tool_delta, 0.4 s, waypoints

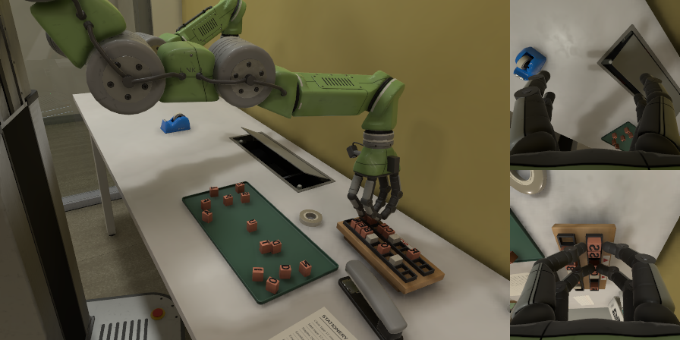R 286 436 634, 10 97 -22, 90 0 44, 21, tips 18 -19 145, 18 19 146, -18 9 143, -18 -8 143. L -67 342 1150, 0 100 0, 95 0 -31, 126, tips 18 74 147, 18 -74 147, -18 -74 147, -18 74 147. Base. Camera 504, 3 48 88, 100 -6 0

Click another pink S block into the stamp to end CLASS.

R497499487500500500497t500502502i500499501m500505504r500495504 L500500500 B500500500
